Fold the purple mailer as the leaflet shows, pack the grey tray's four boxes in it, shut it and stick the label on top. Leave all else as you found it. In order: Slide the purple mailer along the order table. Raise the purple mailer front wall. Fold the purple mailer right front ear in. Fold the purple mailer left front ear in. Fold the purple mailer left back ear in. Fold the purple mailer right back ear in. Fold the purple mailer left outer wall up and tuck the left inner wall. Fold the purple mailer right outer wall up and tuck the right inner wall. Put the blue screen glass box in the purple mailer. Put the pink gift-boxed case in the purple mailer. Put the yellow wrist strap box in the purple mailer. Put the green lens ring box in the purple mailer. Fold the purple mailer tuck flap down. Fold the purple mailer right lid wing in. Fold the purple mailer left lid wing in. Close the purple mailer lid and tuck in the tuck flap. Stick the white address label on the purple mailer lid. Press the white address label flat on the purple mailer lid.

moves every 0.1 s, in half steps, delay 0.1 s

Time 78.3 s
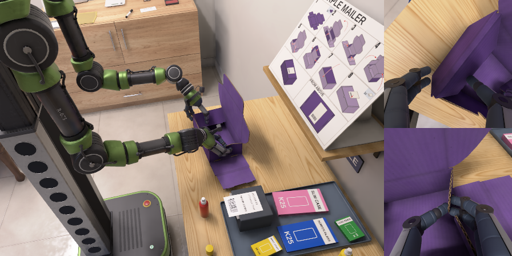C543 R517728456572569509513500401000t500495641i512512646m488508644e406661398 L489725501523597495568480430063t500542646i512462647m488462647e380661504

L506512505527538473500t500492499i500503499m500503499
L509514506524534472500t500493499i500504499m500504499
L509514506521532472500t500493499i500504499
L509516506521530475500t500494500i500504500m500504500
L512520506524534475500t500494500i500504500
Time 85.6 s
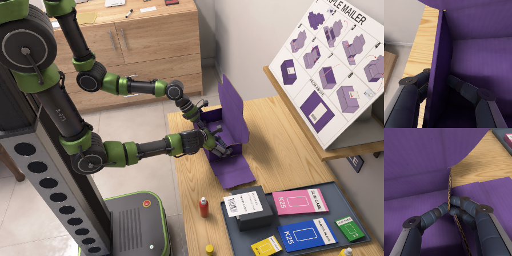C543 R517728454570570514520500402000t500495641i512511645m488509645e406661398 L494732504544584532527522406003t500506639i512485645m488487645e381661504

R510496473500482500500t500503499i500497499m500497499 L493498510448504484500t500496499i500512496m500510497
R507492485t500499500i500502500m500500499 L493494508449502485500t500494498i500510496m500509497
R495466494t500498500i500504500m500501499 L494494505465500489500i500508497m500508497
R484436495t500497500i500505500m500502499 Lt500490496m500509497
R478412494t500496500i500506501m500503500 L497498500495500496500t500495499i500504500m500505499
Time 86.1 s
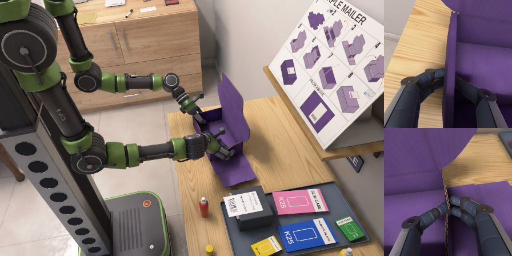C543 R517723450568570520527500404003t500492642i512513645m488512645e404661397 L494730505552585506527490404005t500509641i512487645m488487645e377661504

R478408497t500498501i500501501m500499500 Lt500493498i500505499m500506498
R483426510t500493504i500502501m500503502 Lt500496498i500505498m500506498
R487450532502500503500t500498502i500498499m500500501 Lt500493497i500505498m500507498
R486470575518498511500t500503499i500494498m500496499
R484482613537494523500t500497501i500500501m500501500
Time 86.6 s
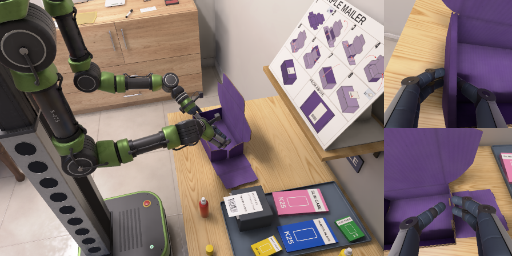C543 R514708455567571522527503404009t500488644i512514645m488514646e401661396 L494730505553585506527490404006t500509642i512487646m488487646e378661504

R482488637548490532500
R482490645552490536500m500503501
R483490646550490538500i500501500
R485490648550492540500
R486494649548492542500
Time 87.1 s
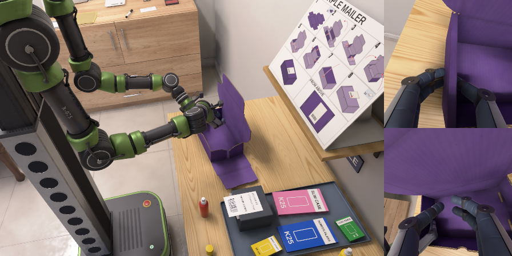C543 R510706487545573551527544414013t500484645i512515647m488515646e414660402 L494730505553585506527490404006t500509642i512487646m488487646e378661504

R485498645546494543500
R486510619540494540500
R491516586529496536500 Lt500492496i500504499
R494516546517498523500
hold
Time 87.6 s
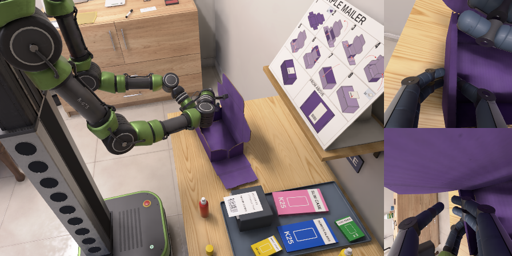C543 R507708511523566571513570430014t500484645i512515646m488515646e428656413 L494730505553585506527490404005t500509642i512487646m488487646e377661504

Lt500490496i500505499m500508498
Lt500489495i500507498m500509497
Lt500487494i500508497m500511496
hold
R496504501500496500500 Li500509497
R494510502500494500500
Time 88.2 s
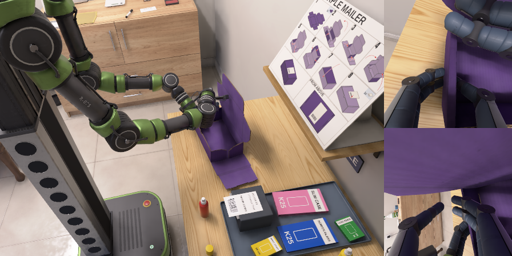C543 R507708512522566572512571431014t500484645i512515646m488515646e429656414 L493730505553585506527490404005t500508642i512487646m488487646e377661504

R493520500500494500500
R496526498
R497532492
R497530490
R497530490m500504502 Lt500489495i500506498m500509497
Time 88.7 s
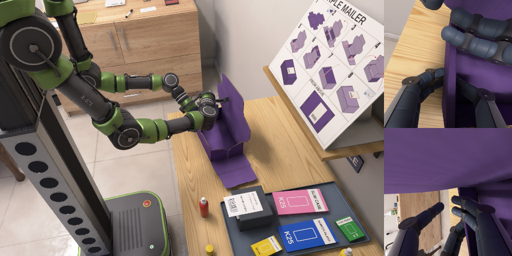C543 R506713511520566572515571431011t500484645i512515646m488509644e431655415 L493730505553585506527490404005t500508642i512487646m488486646e378661504

R497528492m500510504 Lt500492496i500504499m500507498
R495526494i500503501m500514505
R495526496i500506502m500519507 Lt500490495i500506498m500509497
R493524498i500509503m500523508 Lt500492496i500505498m500508497
Ri500510504m500526509 Lt500490495i500507498m500509497
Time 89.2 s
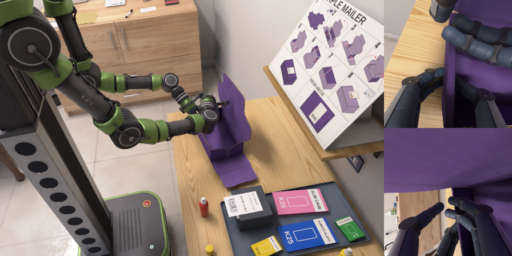C543 R507715510520566573515571431003t500484645i512508644m488500640e433654415 L493730505553585506527490404005t500508642i512486647m488486646e378661504

Ri500512505m500530510 Lt500489494i500508497m500511496
Ri500513505m500533510 Lt500487493i500509497m500512496
Ri500515505m500536510
Ri500516505m500540510
R493528498i500516506m500542510
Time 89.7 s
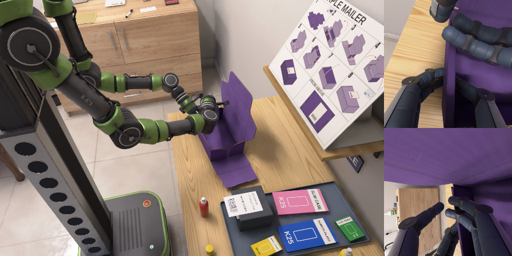C543 R507715510520566573515571432005t500484645i512510644m488502641e432654415 L493730505553585506527490404005t500508642i512486647m488486646e378661504

R494536495i500516506m500544510
R492540493i500517506m500546509
Rm500549508
Ri500519506m500551508
Rm500553507
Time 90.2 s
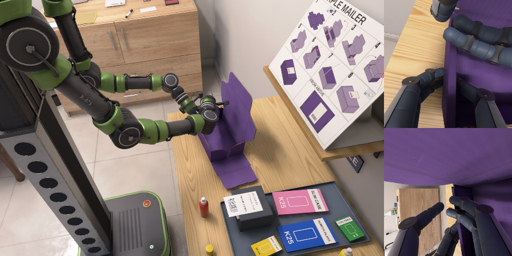C543 R507715510521565573515572432006t500484645i512511645m488503642e433654415 L493730505553585506527490404005t500508642i512487646m488486646e378661504

Ri500520506m500555507 Lt500486492
Ri500521505m500556506
Ri500522505
hold
Ri500523505
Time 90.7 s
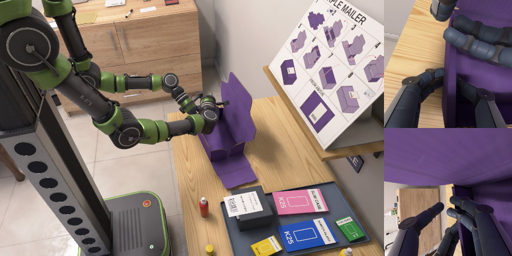C543 R507714510521565573515572432007t500484645i512512646m488504643e433654415 L493730505553585506527490404005t500508642i512487646m488486646e378661504

R492546493
R493554490i500523505
Ri500524506
Ri500525506
Ri500527506
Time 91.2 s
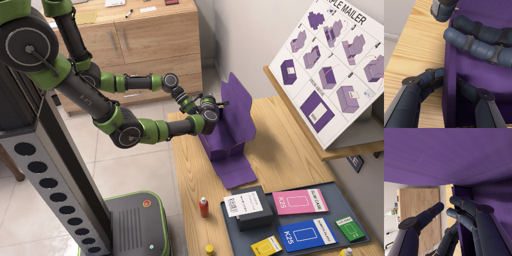C543 R507715510521565573515572432006t500484645i512511645m488503642e433654415 L493730505553585506527490404005t500508642i512487647m488486646e378661504

Li500507498m500511496
Ri500529506
Ri500530506
hold
R492550493i500532506 Lt500483490i500509497m500513495
R493536498 Lt500478485i500515494m500518492
R495520504i500533506 Lt500477484m500519492
R494504509i500534506 Li500516494
R497490512498500501500i500532506
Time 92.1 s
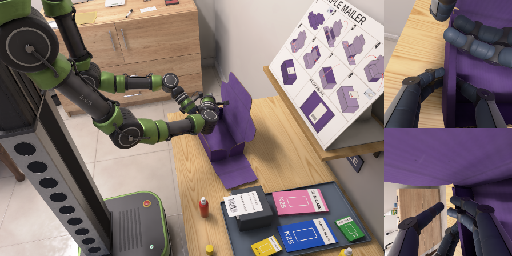C543 R507714511520565573515571432011t500484645i512516647m488509645e432655415 L493731504553585506527490404004t500508642i512487647m488486646e378661504

R497480510i500527504 Lt500477485
R499470498t500496500i500524501m500545499 Li500515494
R502466452495504494500i500516500m500536498
R503464396491508487500t500496500i500507499m500528497
R495472352486510481500i500484498m500516498 L494498505499502498500t500478485i500512495m500522491
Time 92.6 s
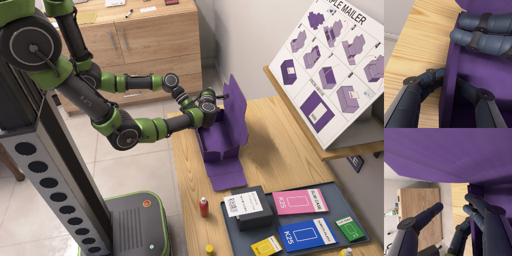C543 R507707509522567571514570430047t500481645i512544651m488546650e426657410 L494731504552585506527490404003t500507641i512488646m488485646e378661504

R489478339483508477500t500501500i500497498m500500499 L492498509499504498500
R480492338479506475500t500509497i500511498m500497500 L491498512499506498500t500484491i500514495m500517494
R475502342475506476500t500499500i500487497m500499499 L492500513500508500500t500488494i500513495m500515494
R474512343472506476500i500487498m500492499 L493500515500508500500t500486492i500515494m500518493
R472520344469506475500i500495498m500491499 L493500515498508501500t500483490i500517493m500520491
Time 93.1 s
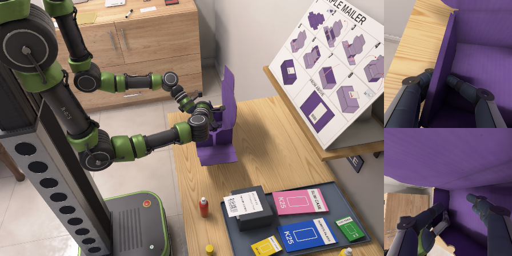C543 R505704474537571560521556420045t500483644i512537649m488554647e405661397 L492730507553585503523490403003t500505640i512485647m488485647e378661504

R471530345467506475500t500497501i500498499m500490500 L494506512500502500500t500485491i500514494m500518492
R469542347463508477500i500493499m500489500 L494512509500496500500t500483489i500515494m500520491
R468554352462510478500i500490499m500488500 L494514502t500480487i500517493m500522490
R471566355459510478500i500494500m500489500 L494512502
R474578363457510479500i500495500m500488500 Lt500480488
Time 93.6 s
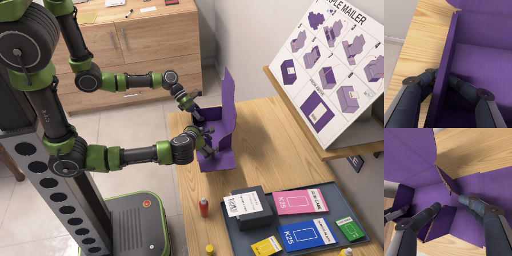C543 R499712441553575539524530408036t500478646i512525647m488538647e388660395 L492731509553584503522490403002t500506640i512487647m488486646e378661504

R481586373457510479500m500488500 L494512502i500515494
R488584399460508482500m500487500
R497572428467506485500t500504499i500496499m500498499
R500548460478502491500t500509497i500492498m500497498
R501524482t500499500i500499500m500496500
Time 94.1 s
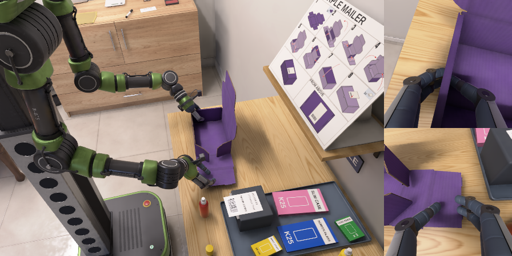C543 R496729417565574514521500402025t500480645i512520647m488524647e383659398 L492731509554584504522490403003t500507640i512488647m488486646e378661504

R502508496m500496501
Rt500494502i500504501m500497501
R500500503t500495501
hold
hold
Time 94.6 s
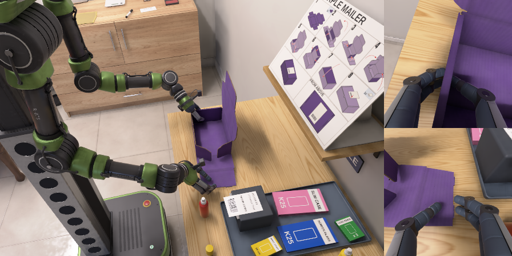C543 R497731416566574512521498402025t500478646i512520647m488521647e383659398 L492731509553584504522490403003t500507640i512488647m488486646e378661504

R500500503
hold
hold
R500500503t500501500
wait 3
R500482500 L496506501
R500466500 L496502501497498502500
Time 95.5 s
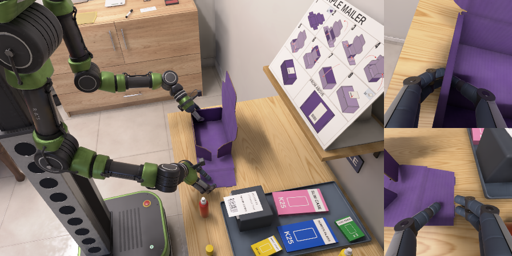C543 R497731416566574512521498402026t500478646i512520647m488521647e383659398 L492731509553584504522490403003t500507640i512488647m488486646e378661504

R500460500t500501500 L496500501497492502500
R498468501 L496500501497488500500
R494480502 L496500498497484500500
R491492502 L496500498499482498500
R491500502 L497502500500482500500
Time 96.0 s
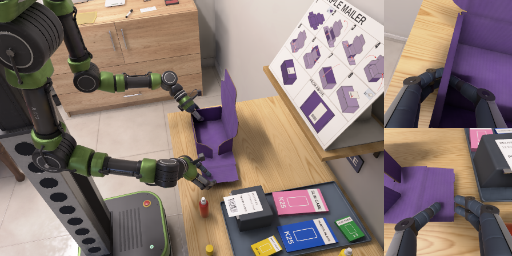C543 R496725416566574512521498402025t500479646i512520647m488521647e381658398 L492731509553585507529490405003t500506640i512488647m488485646e376661503

R494506499 L497502500497486500500
R497516500 L498502501492492499500
R499528498500502500500 L497502502489496498500
R500532500 L498502504490498497500
R498530501
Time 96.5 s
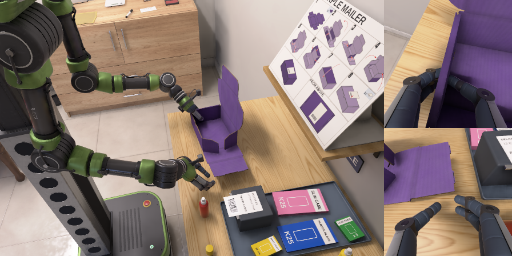C543 R496728416566574512520498402025t500479646i512520647m488521647e381658398 L491731509553585508536486408002t500505640i512487647m488485647e375661503

R497518500 Lt500482489i500517493m500523490
R499508498
hold
hold
hold
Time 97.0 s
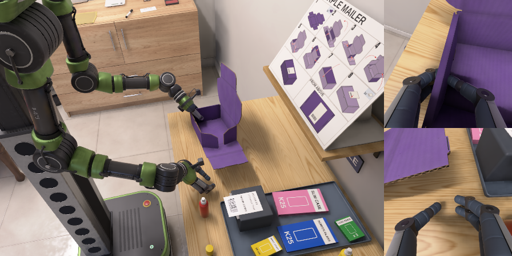C543 R496731416566574512520498402025t500479646i512520647m488521647e382659398 L491731509553584507536485408002t500505640i512487647m488485647e375661503

hold
hold
R499500498
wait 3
R517494500502500496500 L499500498500500500500
R536488501504500492500t500504500i500496500m500495500 L498500497504500502500
R546482506504498489500t500507498i500495499m500494499 L498502494512500503500
R542478509508494491500t500503500i500497500m500496500 L501504492521500505500
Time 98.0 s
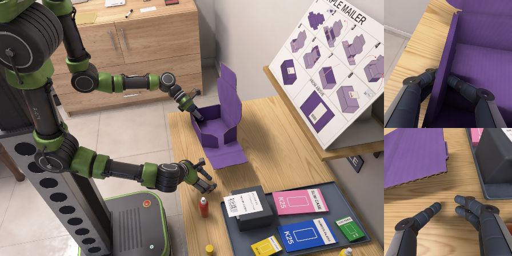C543 R500730416568572513520499402022t500480646i512519647m488519647e385659398 L491731509553585508536486408002t500505640i512487647m488485647e375661503

R529462513516486501500t500507497i500494498m500494498 L502508489529500506500
R518448514524476512500t500509496i500492497m500492497 L501512487533502508500t500483490i500517492m500523489
R509444516524474519500t500506498i500495498m500495498 L501516487537502510500
R505454516523474521500t500496502i500504501m500504501 L499520486537500510500t500484491i500519491
R501462519520478520500t500487503i500510502m500511502 L501522487536500508500
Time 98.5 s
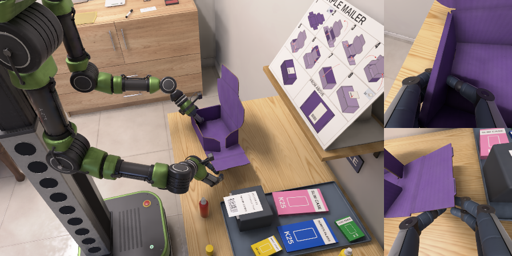C543 R504721420561573531532513406003t500490642i512511644m488510644e395661398 L492731508548583528536510407002t500504639i512485647m488486646e376661504

R504464522521480519500t500489503i500508502m500509502 L499526488530500507500
R504466536523480518500t500481502i500513501m500514501 L498526494521500505500t500486494i500523489m500520491
R508470551524478519500t500493501i500505500m500505500
R507486564521482522500t500489500i500511500m500511500 L494524499504500502500
R507500567514486522500t500493500i500509499m500509500
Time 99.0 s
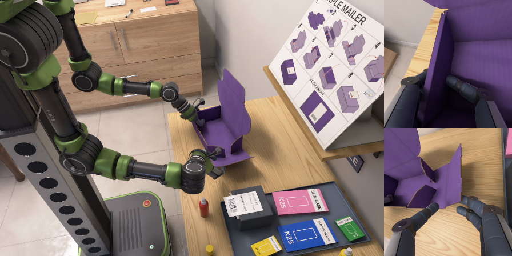C543 R505714427544573552543533416037t500472646i512528647m488525646e406661396 L493732506546579541536526410002t500504639i512484647m488486646e378661505

R502508550507492517500t500494500i500508499
Rm500504500
hold
R501500504i500498500m500498500
Ri500496500m500496500
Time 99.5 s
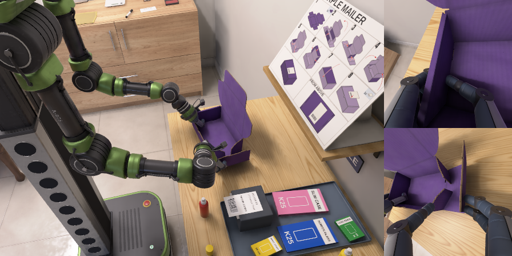C543 R505715435535574557544541420054t500466646i512538646m488537647e410661396 L493732506545579542536527411002t500503639i512483647m488486646e378661505

R503500500t500504500i500501501m500499500
R506502488t500507498i500496500m500495499
R510500473t500517496i500488499m500487498
R516486461t500524492i500480496m500479496
R519468461t500521492i500480496m500481496
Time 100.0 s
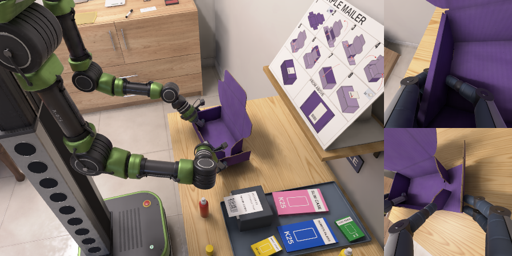C543 R506714432535574557544541420038t500477643i512532646m488531646e411661395 L493732506545579542536527411002t500503639i512483647m488486646e378661505

R518448474t500489503i500500501m500502501
R518440491498496497500m500509503
R517456510485482486500i500510503m500511503
R517482520471468474500t500492502i500504501m500506502
R517506527462456466500m500501500
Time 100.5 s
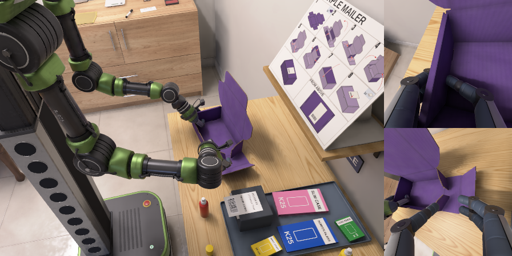C543 R510705428535575556550535421040t500472645i512529647m488529647e415660395 L493732506546578542536527411002t500503639i512484647m488486646e378661505

R517516527459452461500m500499500
R517520527457448462500
R518520524457448462500
R518520524458446464500
R517518523460446465500
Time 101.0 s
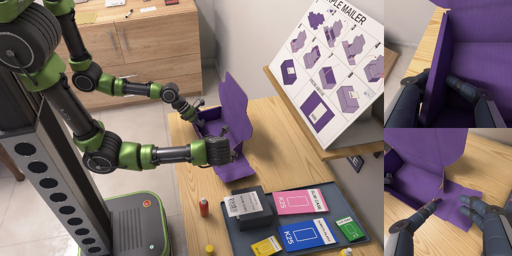C543 R514709434539580545581494441042t500470645i512529647m488529647e421659397 L493732506546578542536527411002t500503639i512484647m488486646e378661505

R515516524461442471500
R512514523462440478500
R512510523463436487500
R509508523465436493500
R507506520470444500500
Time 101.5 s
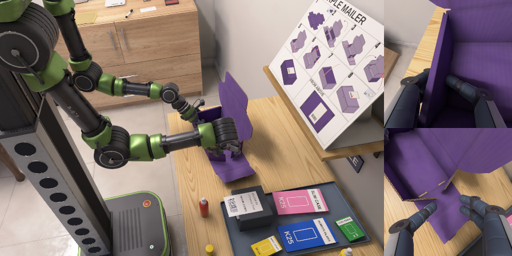C543 R516712438535585539594467488042t500470645i512529647m488529647e430657401 L493732506546578542536527411002t500503639i512484647m488486646e378661505

R505508516477456499500
R503506510486474501500
hold
hold
hold
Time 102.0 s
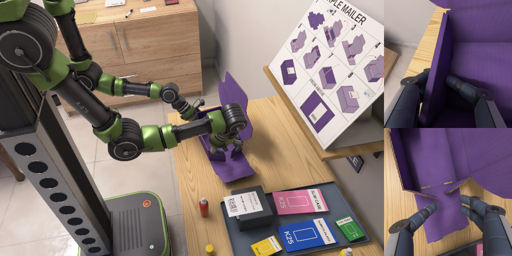C543 R517713440526590535593467516042t500470645i512529647m488529647e435655404 L493732506546578542536527411002t500503639i512484647m488486646e378661505

hold
hold
R502522503498500511500
R505544504495500521500
R509560506493500530500
R507562510493502530500i500499500
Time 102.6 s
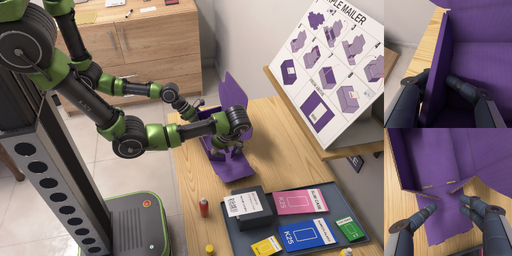C543 R518719441517593534596476516042t500470645i512529647m488529647e442652406 L493732506546578542536527411002t500503639i512484647m488486646e378661505

R498544534495504524500
R485524558498506514500
R481510571498500504500
R479504570499494498500t500496500i500504500m500504500
R483504562499486496500t500492500i500508500m500507500
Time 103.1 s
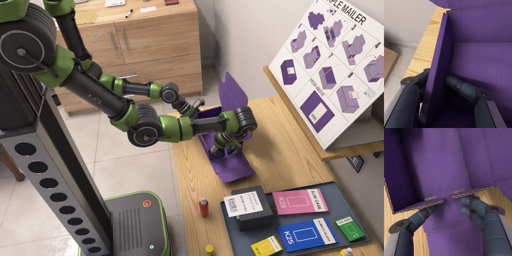C543 R515725451508595531598487516043t500470645i512529647m488530647e449648411 L493732506546578542536527411002t500503639i512484647m488486646e378661505

R487504557499484496500t500494500i500505499m500503499
R492502550499484496500t500487500i500513499m500509500
R494502542499488498500t500478499i500521499m500516500
R497502527499494498500t500477498i500523498
Rt500482498i500519498
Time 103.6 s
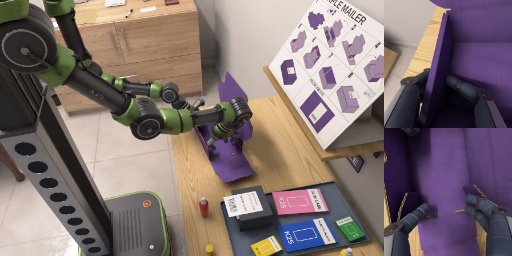C543 R513726461506595531595485526082t500448645i512549646m488546647e451646417 L493732506546578542536527411002t500503639i512484647m488486646e378661505

Rt500489498i500512498
Rt500494500i500508499
Rt500504501i500498501m500498500
R499500498t500515501i500489501m500492500
R503498488t500526499i500480500m500484499
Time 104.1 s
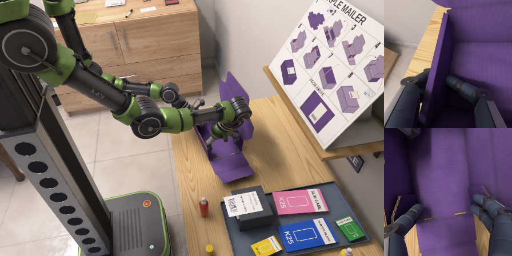C543 R513726462507595531595485526086t500446645i512552646m488547647e451646417 L493732506546578542536527411002t500503639i512484647m488486646e378661505

R508498474t500533496i500474498m500477497
R513494461t500531494i500474497m500476496
R516492451500500497500t500527492i500475495m500476495
R515482439505506486500t500517495i500482497
R512470432509510476500t500503500i500495499m500496500
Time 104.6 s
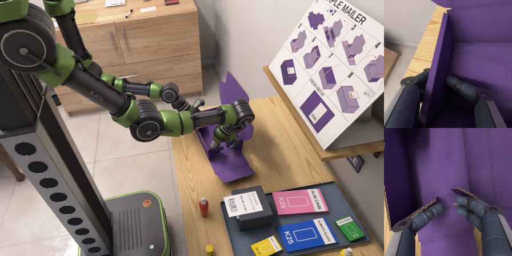C543 R516724453509594532595482525009t500489638i512516642m488515642e449648412 L493732506546578542536527411002t500503639i512484647m488486646e378661505

R502452422511514467500t500479507i500515504m500516504
R494444418511514465500m500517505
R492458439507510472500
R493480468t500493502
R500496493501502494500
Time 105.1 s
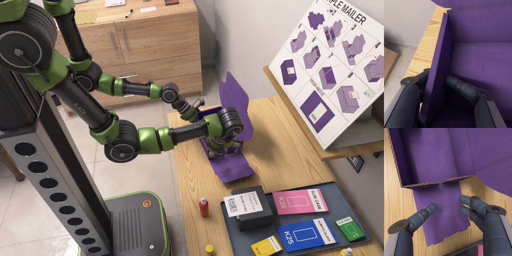C543 R516715439531588536591461515044t500469645i512530646m488530647e431657403 L493732506546578542536527411002t500503639i512484647m488486646e378661505

hold
hold
hold
L500500500500500500500
hold
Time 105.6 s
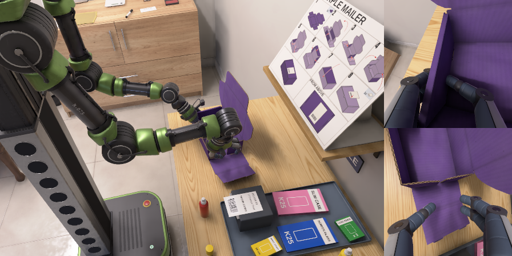C543 R516716439532588536591461515045t500468646i512530646m488530647e431657402 L493732506546578542536527411002t500504639i512484647m488486646e378661505

hold
hold
hold
R474510455505504474500 L496512505
R454520410510508446500 L495520506500502500500
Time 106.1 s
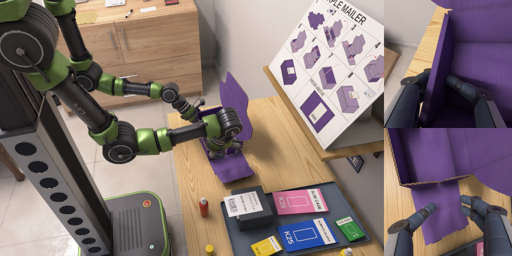C543 R516716438535586537590458514045t500468646i512530646m488530647e428658402 L493732506546578542536527411002t500504639i512484647m488486646e378661505

R436536379511512427500 L493522508
R441540379510512423500
R464544410505512436500
R489540444502510452500
R503528473499506471500
